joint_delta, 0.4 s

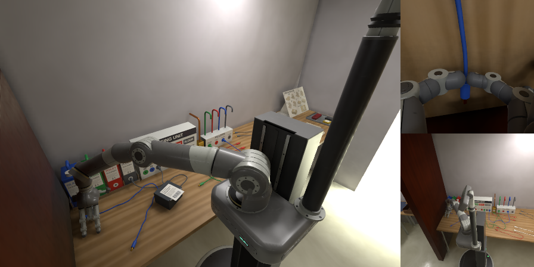R joints 55 84 14 37 -28 68 -147, 560 -565 8, 10 5 -99, 19 98 7, 0, tips 0 -15 158, 30 107 170, 0 9 160, -30 104 173. Torso joints 862. Base. Camera 448 278 841, -50 -72 -48, -82 58 -1

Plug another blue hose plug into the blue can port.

R514427502574508498518499t500511494i500493503m500483490r500507496 B500500500
